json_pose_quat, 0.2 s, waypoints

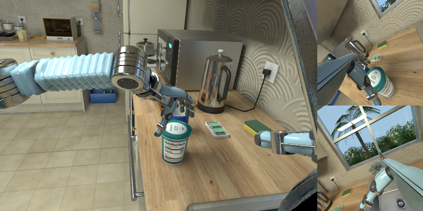R 471 -281 328, 72 52 -45, 58 -81 -1, 108, tips 16 23 126, 25 155 127, 7 155 127, -11 156 122, -28 156 103. L 681 11 136, -2 0 -100, -100 9 2, 108, tips 15 -15 124, 26 -169 121, 6 -172 125, -13 -169 119, -28 -156 103. Camera 240 -226 438, 74 50 -45, 58 -81 5
{"right": {"position": [0.471, -0.281, 0.328], "rotation": [0.164, -0.811, -0.259, -0.498], "gripper": 0.108, "thumb": [0.016, 0.023, 0.126], "index": [0.025, 0.155, 0.127], "middle": [0.007, 0.155, 0.127], "ring": [-0.011, 0.156, 0.122], "little": [-0.028, 0.156, 0.103]}, "left": {"position": [0.681, 0.011, 0.136], "rotation": [0.008, 0.676, -0.737, -0.007], "gripper": 0.108, "thumb": [0.015, -0.015, 0.124], "index": [0.026, -0.169, 0.121], "middle": [0.006, -0.172, 0.125], "ring": [-0.013, -0.169, 0.119], "little": [-0.028, -0.156, 0.103]}}

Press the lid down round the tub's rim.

{"left": {"position": [0.689, 0.012, 0.140], "rotation": [-0.002, 0.676, -0.737, 0.000], "thumb": [0.015, -0.016, 0.124], "index": [0.026, -0.169, 0.122]}}
